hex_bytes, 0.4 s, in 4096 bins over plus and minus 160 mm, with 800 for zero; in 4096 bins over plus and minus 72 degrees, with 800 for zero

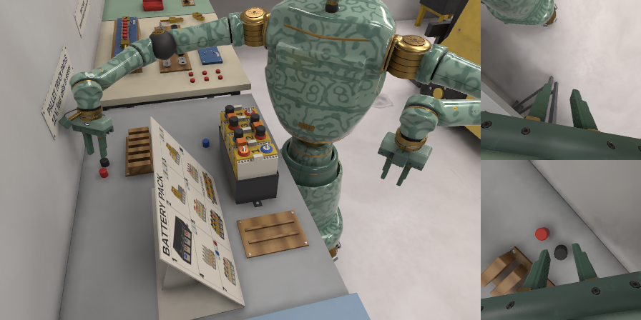R -447 709 803, -6 98 -20, -96 0 29, 36. L 420 655 645, 0 100 0, 81 0 -58, 32. Base. Camera 772, 1 68 74, 100 -1 0

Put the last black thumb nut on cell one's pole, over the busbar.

7ED7F48188047FD7F1ABB800800800800800800B5C800800800
